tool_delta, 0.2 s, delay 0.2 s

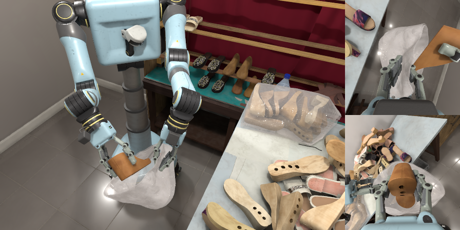R -141 578 413, 57 63 -52, -82 51 -28, 48. L -42 616 449, -36 87 -34, -93 -33 16, 2. Camera 895, 0 67 74, 100 0 0

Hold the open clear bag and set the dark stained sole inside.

R470507542491477506486 L504502493500500500499
